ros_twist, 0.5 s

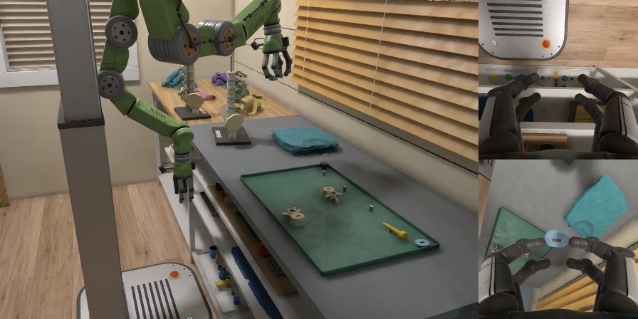R 538 67 1039, 13 -17 -98, 79 62 0, 31, tips 18 -24 130, 18 23 130, -18 20 130, -18 -20 130. L 208 189 577, 0 0 -100, 0 100 0, 59, tips 18 38 146, 18 -38 147, -18 -38 146, -18 38 147. Base. Camera -92 -1198 1320, 33 86 -39, 94 -35 2

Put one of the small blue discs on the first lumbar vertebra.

right_twist: {linear: {x: -0.012, y: 0.123, z: 0.043}, angular: {x: 0.00, y: 0.01, z: 0.36}}
right_gripper: {position: 0.029}
right_thumb: {thumb_x: 0.000, thumb_y: 0.000, thumb_z: 0.000}
right_index: {index_x: 0.000, index_y: 0.000, index_z: 0.000}
right_middle: {middle_x: 0.000, middle_y: 0.000, middle_z: 0.000}
right_ring: {ring_x: 0.000, ring_y: 0.000, ring_z: 0.000}
left_twist: {linear: {x: 0.000, y: 0.000, z: 0.000}, angular: {x: 0.00, y: 0.00, z: 0.00}}
left_gripper: {position: 0.060}
left_thumb: {thumb_x: 0.000, thumb_y: 0.000, thumb_z: 0.000}
left_index: {index_x: 0.000, index_y: 0.000, index_z: 0.000}
left_middle: {middle_x: 0.000, middle_y: 0.000, middle_z: 0.000}
left_ring: {ring_x: 0.000, ring_y: 0.000, ring_z: 0.000}
cmd_vel: {linear: {x: 0.000, y: 0.000}, angular: {z: 0.000}}
